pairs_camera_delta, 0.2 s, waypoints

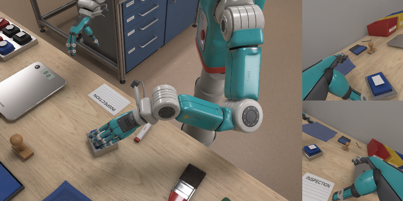R -191 -150 806, 21 87 45, -82 41 -41, 63, tips 10 -8 81, 16 69 82, 4 70 83, -6 27 43, -14 26 39. L -100 65 678, -47 26 84, 74 -41 54, 63, tips 10 23 71, 14 -86 72, 3 -86 72, -8 -86 70, -20 -81 56. Camera 690, 3 -66 -75

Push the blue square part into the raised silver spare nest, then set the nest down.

done
